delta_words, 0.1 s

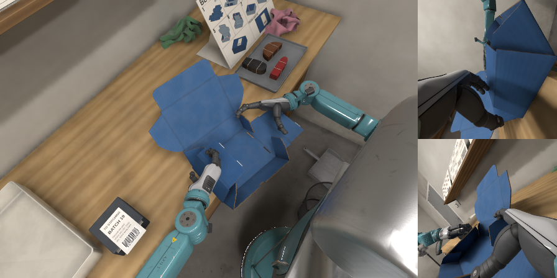R 114 698 439, -44 12 -89, -90 -5 44, 96, tips 15 -36 106, 21 130 107, 5 130 108. L -79 698 306, -36 60 71, -70 33 -63, 67, tips 15 -6 125, 21 -88 125, 4 -88 125. Base. Camera 1628, -7 87 49, 100 8 0

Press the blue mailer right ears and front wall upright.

R right 5 down 10 near 3 tipaway 1 ccw 1 tipleft 1t500500500i500500500m497497502 L left 1 away 1 tipaway 0 close 1t500500500i501501500 B500500500
